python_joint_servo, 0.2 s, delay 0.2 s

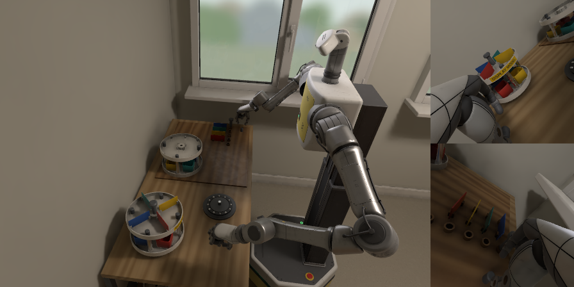R joints -24 74 -25 115 7 -37 77, 393 -527 83, 0 1 -100, 97 -25 0, 20, tips 14 25 134, 17 77 135, 7 47 80, -11 43 71. L joints -26 73 -14 120 26 -19 36, 440 475 149, 20 -5 -98, -94 27 -21, 12, tips 16 -31 122, 18 -72 124, 7 -47 80, -11 -43 71. Torso joints 811. Base. Camera 394 1145 1129, 9 -80 -59, -99 -12 2
right.servo_j([-0.416, 1.296, -0.435, 2.013, 0.116, -0.638, 1.345])
right.gripper.move(0.020)
right.move_thumb(0.014, 0.025, 0.134)
right.move_index(0.017, 0.077, 0.135)
right.move_middle(0.007, 0.047, 0.080)
right.move_ring(-0.011, 0.043, 0.071)
left.servo_j([-0.456, 1.276, -0.242, 2.092, 0.458, -0.332, 0.624])
left.gripper.move(0.012)
left.move_thumb(0.016, -0.031, 0.122)
left.move_index(0.018, -0.072, 0.124)
left.move_middle(0.007, -0.047, 0.080)
left.move_ring(-0.011, -0.043, 0.071)
torso.move(0.811)
base.move(0.000, 0.000, 0.000)

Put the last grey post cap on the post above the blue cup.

right.servo_j([-0.422, 1.265, -0.436, 1.969, 0.097, -0.608, 1.334])
right.move_thumb(0.014, 0.026, 0.134)
right.move_index(0.016, 0.077, 0.135)
right.move_middle(0.006, 0.047, 0.081)
left.move_thumb(0.016, -0.030, 0.122)
left.move_middle(0.006, -0.048, 0.080)
